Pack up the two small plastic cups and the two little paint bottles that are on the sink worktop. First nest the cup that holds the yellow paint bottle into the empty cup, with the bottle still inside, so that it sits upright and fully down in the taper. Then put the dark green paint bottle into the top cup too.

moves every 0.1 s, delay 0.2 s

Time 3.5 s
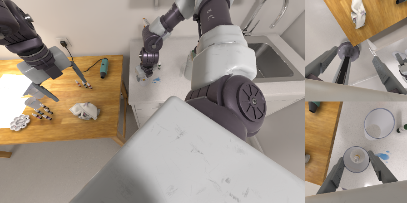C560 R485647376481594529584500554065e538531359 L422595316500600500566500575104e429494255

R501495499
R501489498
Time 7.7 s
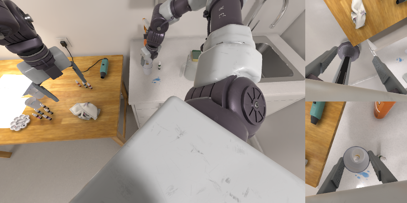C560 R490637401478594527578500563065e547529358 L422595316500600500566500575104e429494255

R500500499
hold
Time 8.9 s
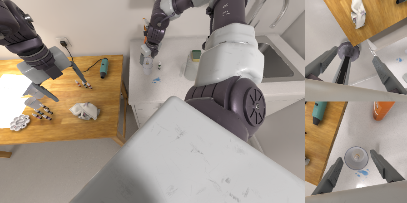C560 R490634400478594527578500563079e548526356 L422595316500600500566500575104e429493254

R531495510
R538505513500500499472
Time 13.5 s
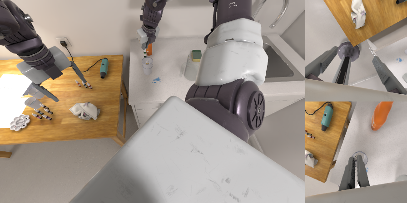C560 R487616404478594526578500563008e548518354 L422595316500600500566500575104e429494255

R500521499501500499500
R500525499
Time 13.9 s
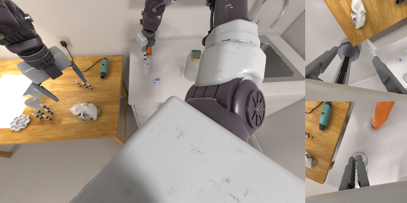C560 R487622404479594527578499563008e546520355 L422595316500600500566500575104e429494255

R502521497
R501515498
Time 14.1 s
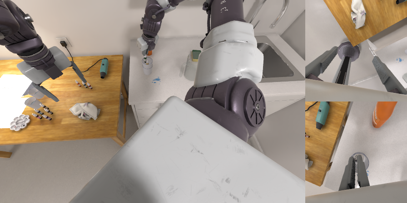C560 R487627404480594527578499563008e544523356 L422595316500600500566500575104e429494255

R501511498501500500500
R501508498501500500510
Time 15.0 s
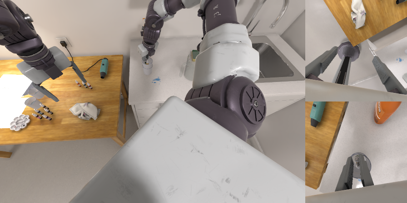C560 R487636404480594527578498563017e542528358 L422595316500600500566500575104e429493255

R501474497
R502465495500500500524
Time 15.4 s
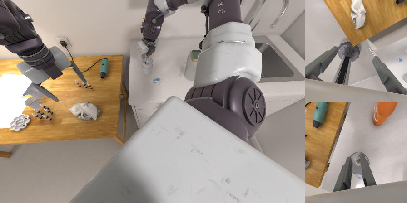C560 R487629404480594528578498563026e544525357 L422595316500600500566500575104e429493254

R515461479
R515467479500500500512
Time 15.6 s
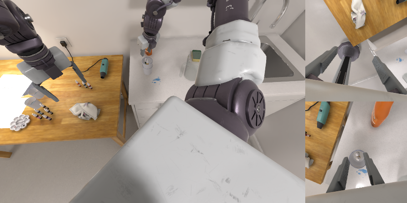C560 R488623402480594527578498563039e547521355 L422595316500600500566500575104e429493254

R512476483
R508484487
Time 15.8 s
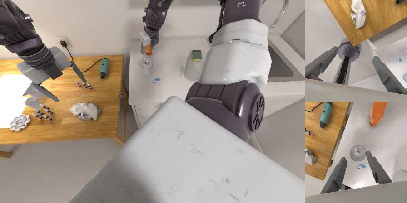C560 R491614398480594528578498563056e553518352 L422595316500600500566500575104e429494255

R504492493
hold
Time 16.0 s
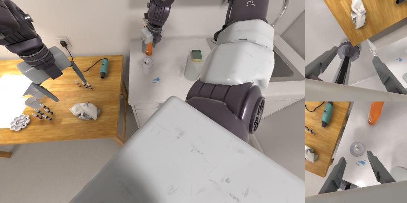C560 R493609395479594528578499563060e557516350 L422595316500600500566500575104e428494255

hold
hold
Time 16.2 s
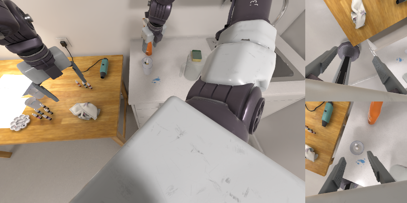C560 R494608394480594528578498563060e559515349 L422595316500600500566500575104e428494255

hold
hold
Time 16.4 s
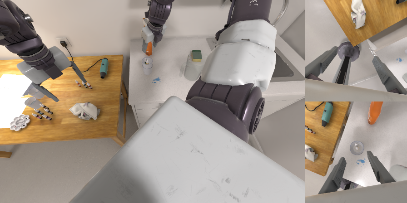C560 R494608394480594527578498563060e559515349 L422595316500600500566500575104e429494255

hold
hold
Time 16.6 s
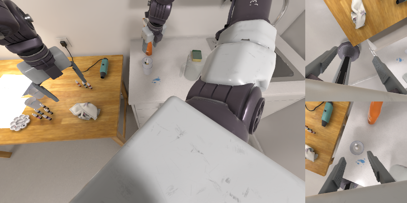C560 R494608394480594527578498563060e559515349 L422595316500600500566500575104e429494255

hold
hold
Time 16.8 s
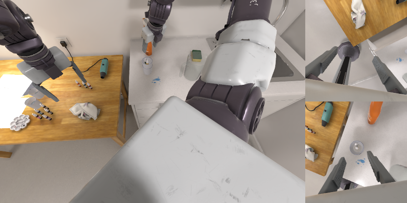C560 R494608394480594527578498563060e559515349 L422595316500600500566500575104e429494255

hold
hold
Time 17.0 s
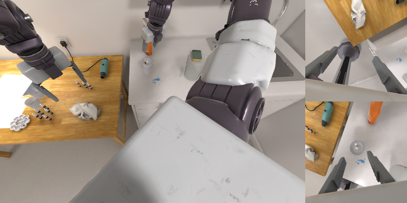C560 R494608394480594527578498563060e559515349 L422595316500600500566500575104e429494255

done
